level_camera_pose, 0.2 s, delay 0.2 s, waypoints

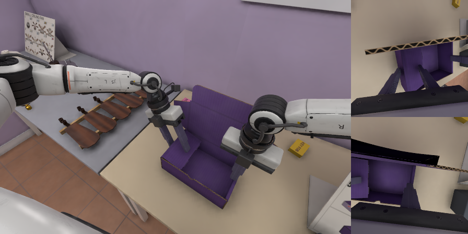R 183 481 224, 1 100 -1, 81 -1 -58, 0. L 13 503 345, 35 90 -25, 74 -43 -52, 61. Base. Camera 570, 0 71 70, 100 0 0
R546620306501600499581499442000 L503626336535590475574457448061 B500500500

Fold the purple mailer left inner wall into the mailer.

R545622306500600499582499443000 L503632336510599492581487443046
